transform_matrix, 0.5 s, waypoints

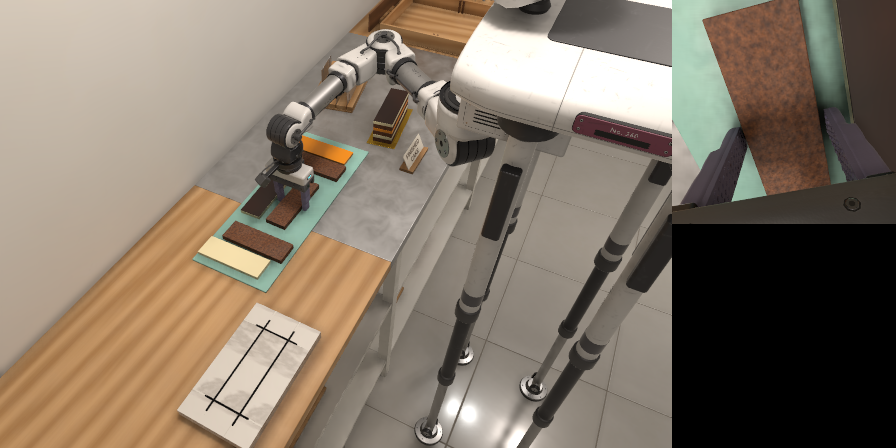R 613 133 20, -1 0 -100, 100 -2 -1, 64. Base. Camera 46 905 984, 33 -58 -74, -88 -47 -2
matrix: 0.017 1.000 -0.005 0.613 1.000 -0.017 -0.002 0.133 -0.002 -0.005 -1.000 0.020; gripper: 0.064
base: 0.000 0.000 0.000

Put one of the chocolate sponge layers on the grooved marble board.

matrix: 0.016 1.000 -0.005 0.612 1.000 -0.016 -0.002 0.133 -0.002 -0.005 -1.000 0.019; gripper: 0.056
